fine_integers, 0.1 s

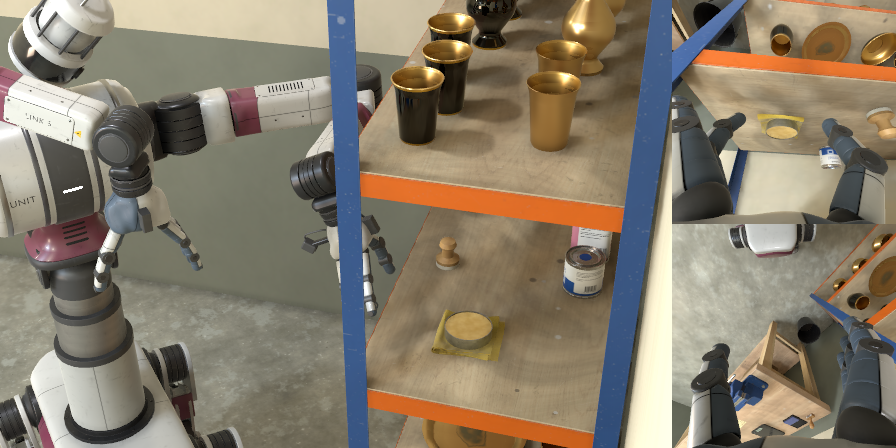R 458 43 258, 0 0 -100, 0 100 0, 126, tips 0 -75 145, 23 74 147, 0 74 147, -23 74 147. L 476 444 89, 32 32 -89, -71 70 0, 90, tips 0 55 145, 23 -100 131, 0 -53 147, -23 -102 129. Camera 1776 -242 1194, -76 35 -55, 45 89 -4
45825,4292,25787,3,31414,2,12610,0,-7529,14510,2303,7361,14675,0,7361,14675,-2303,7361,14675,47574,44365,8850,-10406,24836,2495,9004,0,5507,14489,2303,-10040,13118,0,-5266,14679,-2303,-10226,12912

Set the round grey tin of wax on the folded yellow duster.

done
